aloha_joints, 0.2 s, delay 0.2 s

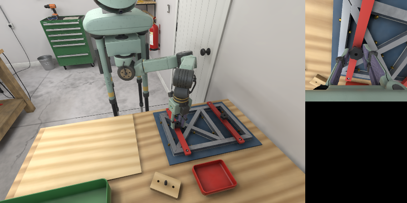R joints -74 100 76 105 76 101 137, 667 160 912, 0 0 -100, -15 99 0, 36. Torso joints 591. Base. Camera 1090 -78 1428, -75 21 -63, 28 96 -2
[-1.288, 1.751, 1.323, 1.836, 1.325, 1.760, 2.394, 0.30, 0.591, 0.000, 0.000, 0.000]

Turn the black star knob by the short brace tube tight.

[-1.284, 1.747, 1.316, 1.838, 1.336, 1.764, 2.477, 0.00, 0.591, 0.000, 0.000, 0.000]
